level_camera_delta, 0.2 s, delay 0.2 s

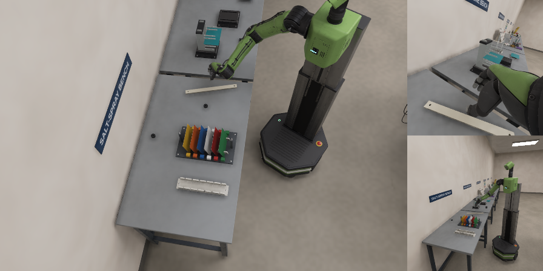R -89 1723 1296, -41 91 3, -8 -6 99, 46, tips 15 17 124, 21 78 125, 4 78 125, -12 78 122. Base. Camera 1881, -7 89 45, 100 8 0

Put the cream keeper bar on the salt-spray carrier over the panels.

R498518497500500495500t500500500r500500500 B500500500
